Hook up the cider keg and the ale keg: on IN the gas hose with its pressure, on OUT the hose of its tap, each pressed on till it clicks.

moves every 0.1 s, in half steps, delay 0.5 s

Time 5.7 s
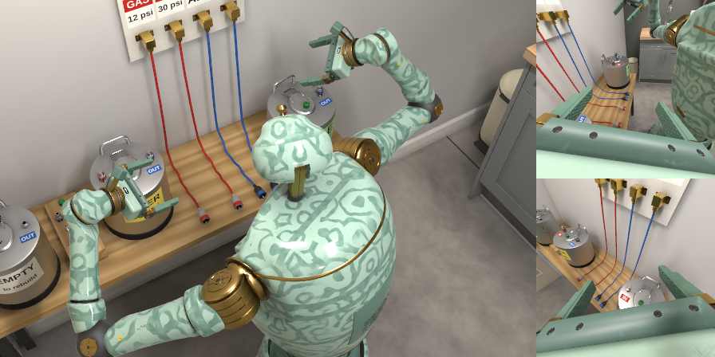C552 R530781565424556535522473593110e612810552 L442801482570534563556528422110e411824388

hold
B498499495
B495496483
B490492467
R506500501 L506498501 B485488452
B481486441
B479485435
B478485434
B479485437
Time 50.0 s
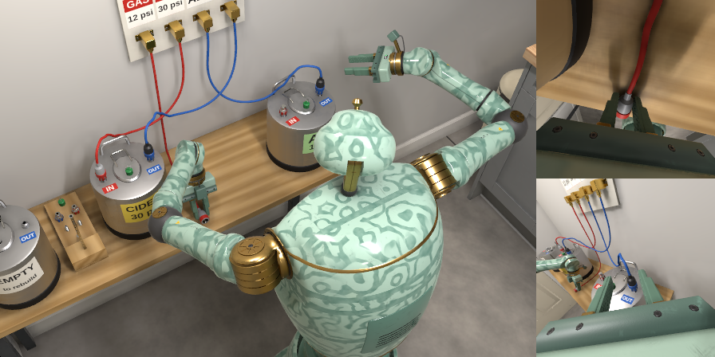C552 R563811595409531529531502595044e664805529 L455895519510594467589507546024e440827467

L541448531533516496500
L541450533533518496500
L541452531533518496500
L543456531533518496500e501512492
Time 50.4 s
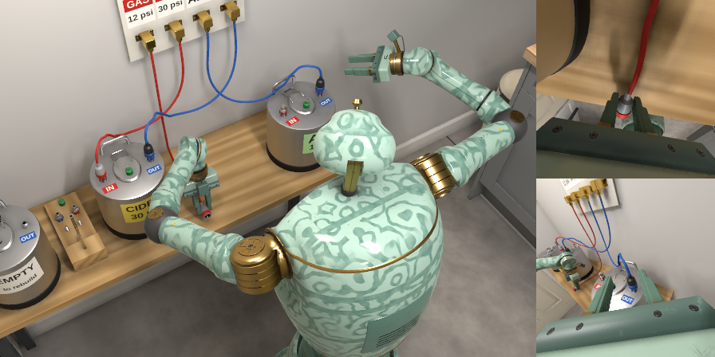C552 R563811596409531529531502595044e664805529 L458888521510596474590503543024e438825465

L543456531533516496500
L543456531535516496500
L543456531534518498500
L543456531532518498500
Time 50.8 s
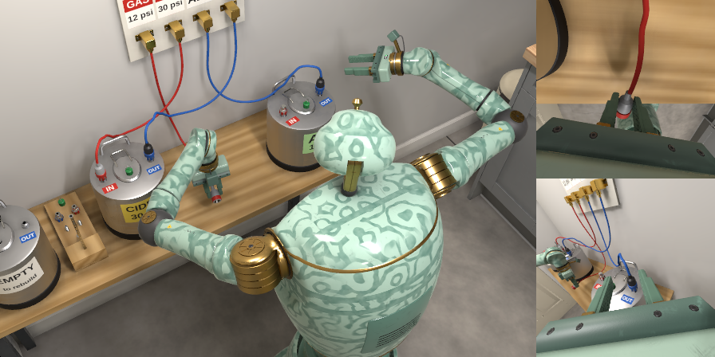C552 R563811595409531529531502595044e664805529 L466876528510599496595492530024e435824462

L545456531533518496500
L543456531533518496500
L541456529535516496500
L543456527535516496500
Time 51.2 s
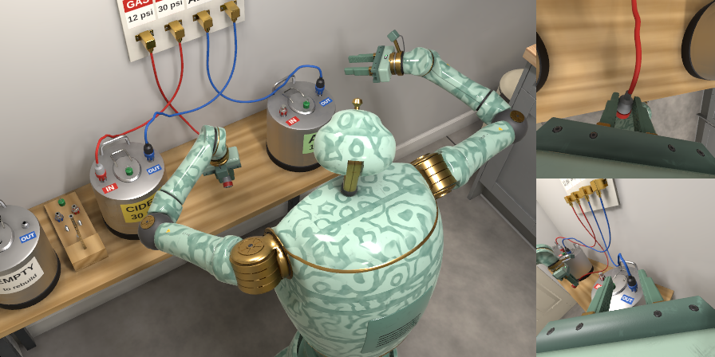C552 R563811596409531529531502595044e664804529 L476867535514597519598483514024e435826461

L543458527532518498500
L543456527532518498500
L545456525535516496500
L545456525535516496500
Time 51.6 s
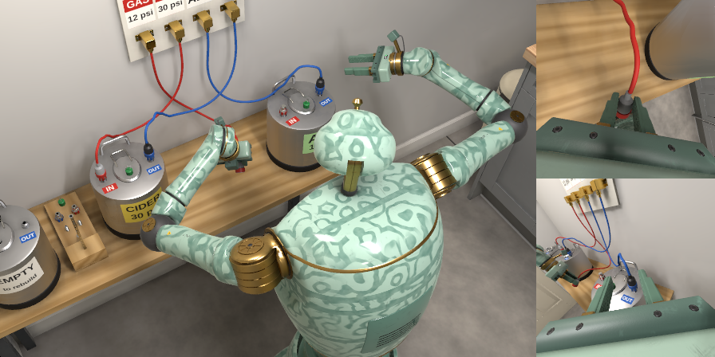C552 R563811596409531529531502595044e664804529 L485857542521589540598479496024e436828461

L548454523534516498500
L548454523534516498500
L548452523535518496500
L548454522533518496500
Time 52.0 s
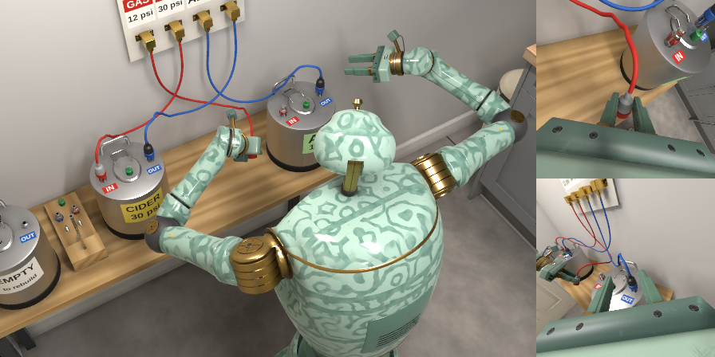C552 R563811596409531529531502595044e664804529 L495847548529576558595480478024e439831462

L548454520533516496500
L544458517530516497500
L541464513528514497500
L531472510522510498500
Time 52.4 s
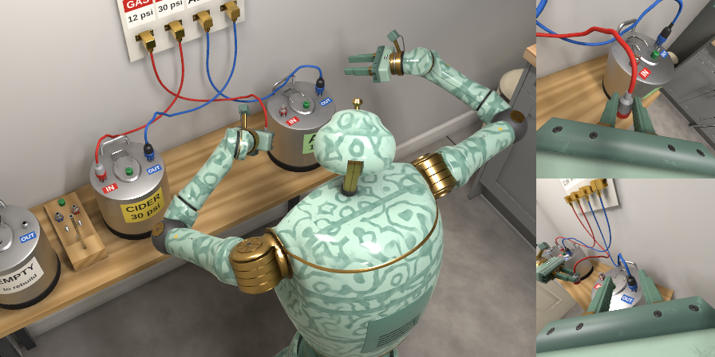C552 R563811596409531529531502595044e664804529 L506837554539558571591486462024e442835463

L519480506514506498500
L510490501506504499500
hold
hold
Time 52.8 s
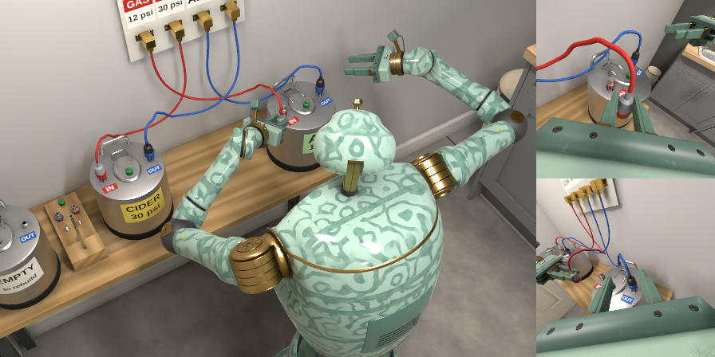C552 R563811596409531529531502595044e664804529 L516828558550539577585495447024e448839466

L498500514
L494500534
L492502551500500502500
L491502563
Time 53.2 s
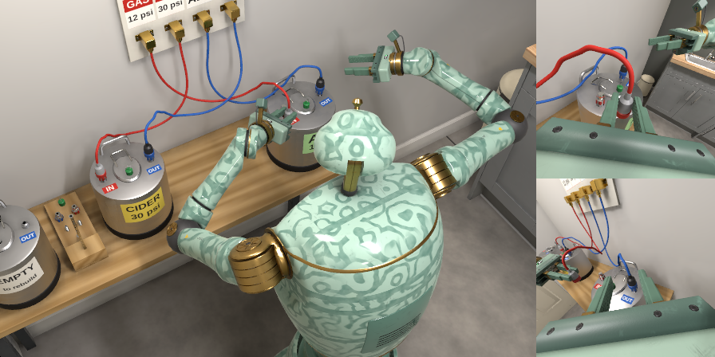C552 R563811596409531529531502595044e664804529 L521823560555529578582500442024e450841467

L489504565
L490508557500498502500
L494516536
L498520514
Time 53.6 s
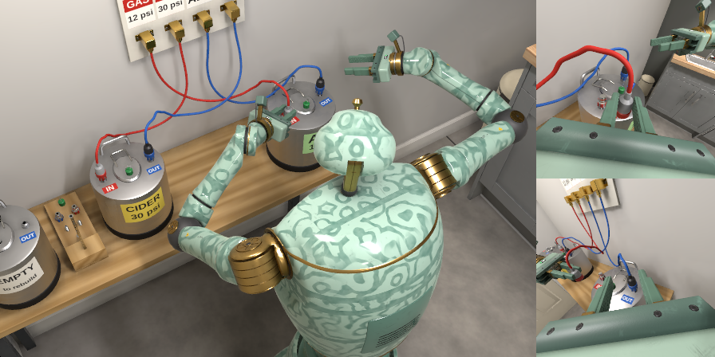C552 R563811595409531529531502595044e664804529 L520824564555529578582500442024e451840469

L500522502
L500520498
L500522498
L498524498500500502500
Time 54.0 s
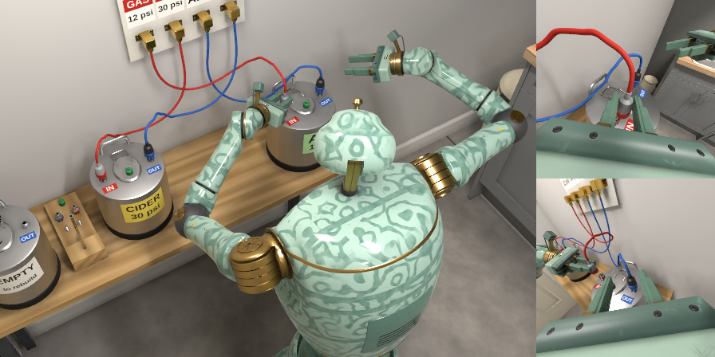C552 R563811596409531529531502595044e664804529 L518825578555531578582500442024e456836476

L498522500498500504500
L500526500493500505500
L500536500489500505500
L500542500487500505500
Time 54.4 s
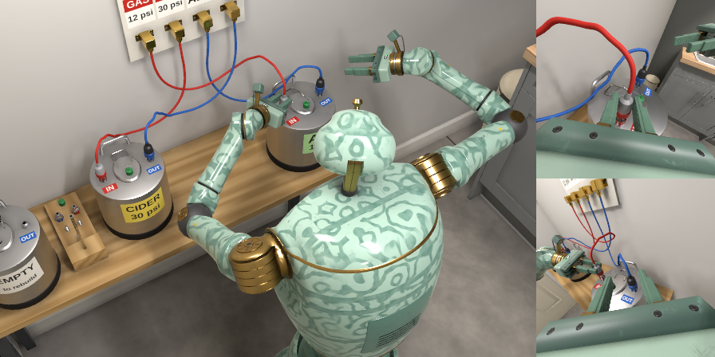C552 R563811596409531529531502595044e664804529 L518830580554531578582501443024e457838476

L500544500
L500542500
hold
hold
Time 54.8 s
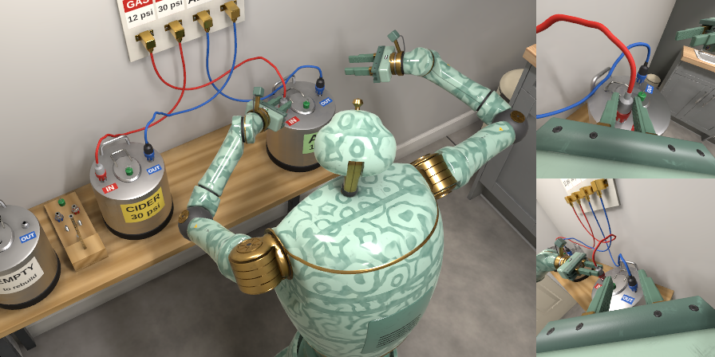C552 R563811595409531529531501595044e664804529 L518832579554530578582502443024e457839475

L500526500492500503500
L500512500496500502500
L500502500498500502500
L500494500500500500500
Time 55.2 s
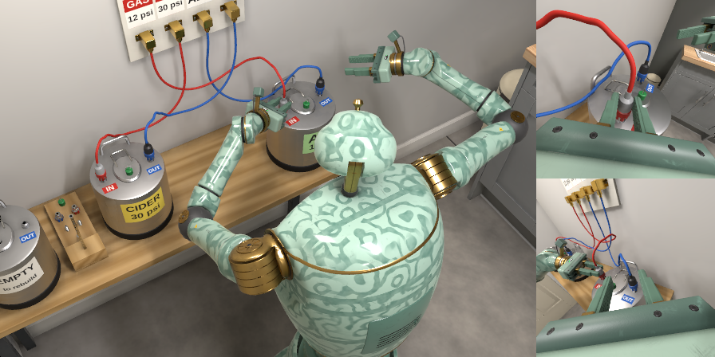C552 R563811595409531529531502595044e664805529 L518833579554531578582501443024e457839475

L502492500
hold
hold
L500490500
hold
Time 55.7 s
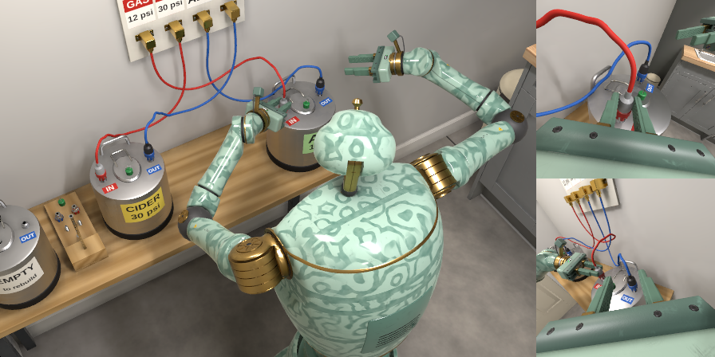C552 R563811596409531529531502595044e664805529 L518833579554531578582501443024e457839475

hold
L500490500502500498520
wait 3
L497496492
L488486479
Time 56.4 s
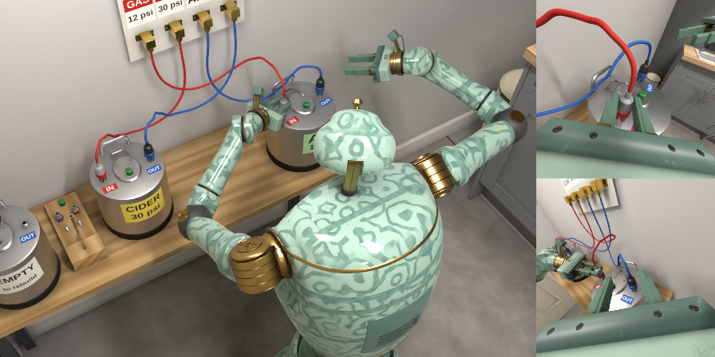C552 R563811596409531529531502595044e664804529 L518833579554532578582501443024e457839475

L476474463
L464464448
L458458441
L459456439e456492461
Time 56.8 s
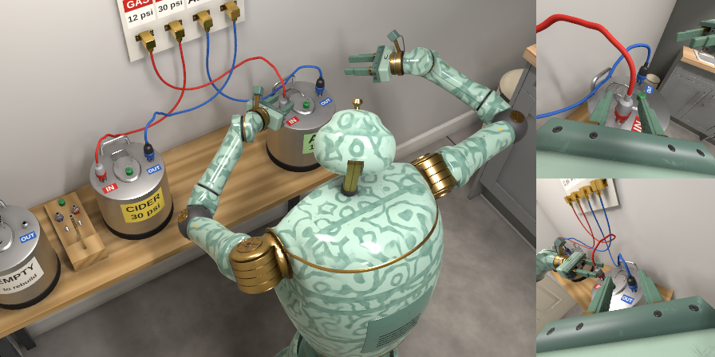C552 R563811596409531529531502595044e664804529 L518832579554531578582501443044e457838475

L466462448500502500500
L476472463
L486484478
L495492489
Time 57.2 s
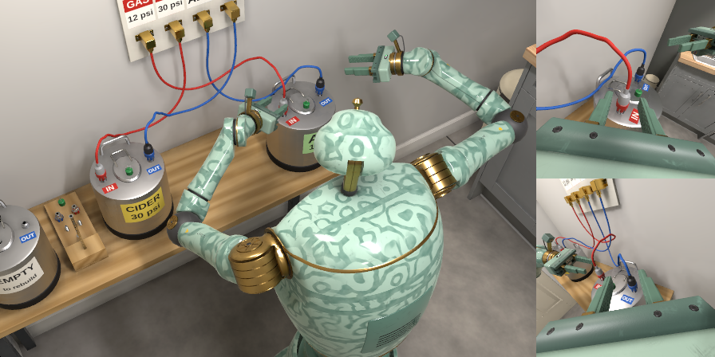C552 R563811596409531529531502595044e664804529 L511825570554531578582501443044e451838470

hold
hold
hold
hold
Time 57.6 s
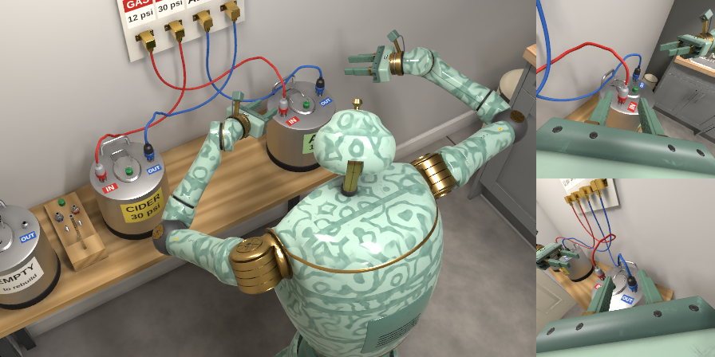C552 R563811595409531529531502595044e664805529 L505818561555531578582501443044e442836463

hold
hold
hold
hold
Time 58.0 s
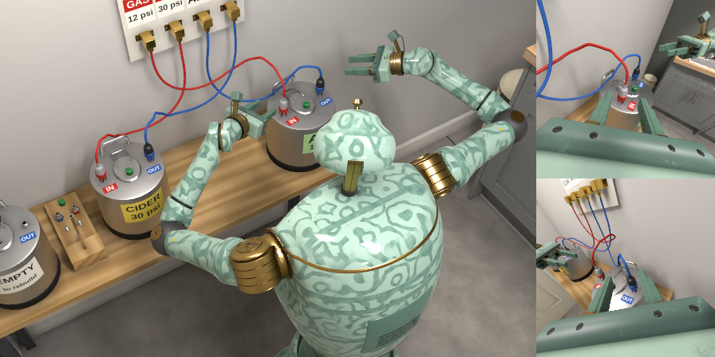C552 R563811596409531529531502595044e664804529 L504818560555531578582501442044e442835462

hold
hold
hold
hold
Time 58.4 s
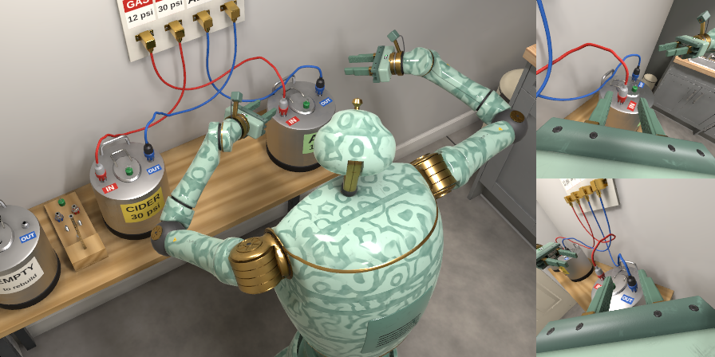C552 R563811596409531529531502595044e664804529 L504818560555531578582501442044e442835462

done
